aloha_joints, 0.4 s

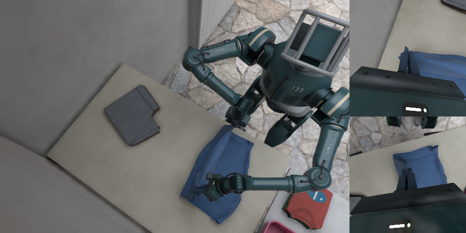R joints 98 25 -109 127 -96 72 -93, 306 -51 152, 3 4 -100, -26 97 3, 3. L joints 87 27 -92 70 -94 41 -32, 679 68 231, 54 -46 -71, -84 -36 -41, 4. Torso joints 436. Base. Camera 835 157 1498, -23 -31 -92, -75 66 -4
[1.526, 0.474, -1.602, 1.222, -1.632, 0.723, -0.553, 0.04, 1.715, 0.442, -1.896, 2.224, -1.669, 1.251, -1.619, 0.03, 0.436, 0.000, 0.000, 0.000]

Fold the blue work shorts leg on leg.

[1.471, 0.610, -1.557, 1.267, -1.519, 0.746, -0.703, 0.00, 1.689, 0.217, -1.903, 2.115, -1.666, 1.327, -1.504, 0.00, 0.436, 0.000, 0.000, 0.000]
